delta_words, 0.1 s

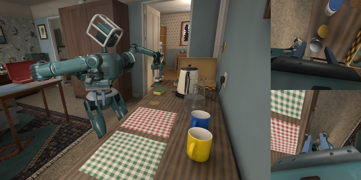R -187 281 645, 1 100 -1, -99 1 -10, 25. L 212 331 1412, 5 99 12, 91 0 -42, 62. Base. Camera 413, -1 32 95, 100 4 0

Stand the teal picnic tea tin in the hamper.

R right 0 L right 1 down 31 tipaway 0 B500500500
